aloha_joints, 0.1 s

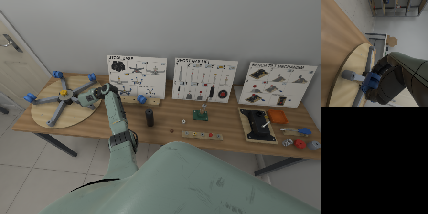R joints 39 38 54 57 -62 -138, 774 -347 892, 74 -33 -58, 41 91 0, 41, tips 19 24 149, 31 84 150, 9 84 150, -13 52 67. Torso joints 654. Base. Head -61 54. Camera 66 -63 1625, 28 -51 -81, -87 -49 0
[0.675, 0.655, 0.944, 1.002, -1.084, -2.416, 0.35, 0.019, 0.024, 0.149, 0.031, 0.084, 0.150, 0.009, 0.084, 0.150, -0.013, 0.052, 0.067, 0.654, 0.000, 0.000, 0.000, -1.059, 0.949]

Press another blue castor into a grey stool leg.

[0.667, 0.654, 0.924, 1.017, -1.065, -2.440, 0.23, 0.023, 0.056, 0.140, 0.029, 0.070, 0.147, 0.008, 0.068, 0.144, -0.013, 0.052, 0.067, 0.654, 0.000, 0.000, 0.000, -1.059, 0.949]
